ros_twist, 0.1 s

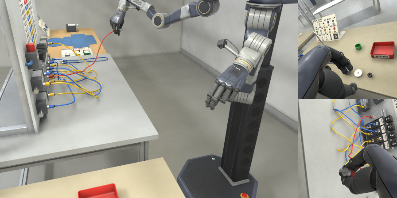R 497 -616 1108, 5 -24 -97, 70 70 -14, 0, tips 15 43 122, 24 51 126, 6 49 124, -10 43 56, -22 42 51. L 412 452 1103, 32 -8 -94, -78 -60 -21, 27, tips 15 -26 124, 23 -68 125, 6 -68 126, -10 -41 66, -22 -39 60. Base. Camera 843 1095 1492, -28 -85 -45, -95 31 1

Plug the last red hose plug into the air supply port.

right_twist: {linear: {x: 0.000, y: 0.000, z: 0.000}, angular: {x: 0.00, y: 0.00, z: 0.00}}
right_gripper: {position: 0.000}
right_thumb: {thumb_x: 0.000, thumb_y: 0.000, thumb_z: 0.000}
right_index: {index_x: 0.000, index_y: 0.000, index_z: 0.000}
right_middle: {middle_x: 0.000, middle_y: 0.000, middle_z: 0.000}
right_ring: {ring_x: 0.000, ring_y: 0.000, ring_z: 0.000}
right_little: {little_x: 0.000, little_y: 0.000, little_z: 0.000}
left_twist: {linear: {x: 0.000, y: 0.000, z: 0.000}, angular: {x: 0.00, y: 0.00, z: 0.00}}
left_gripper: {position: 0.027}
left_thumb: {thumb_x: 0.000, thumb_y: 0.000, thumb_z: 0.000}
left_index: {index_x: 0.000, index_y: 0.000, index_z: 0.000}
left_middle: {middle_x: 0.000, middle_y: 0.000, middle_z: 0.000}
left_ring: {ring_x: 0.000, ring_y: 0.000, ring_z: 0.000}
left_little: {little_x: 0.000, little_y: 0.000, little_z: 0.000}
cmd_vel: {linear: {x: 0.000, y: 0.000}, angular: {z: 0.00}}
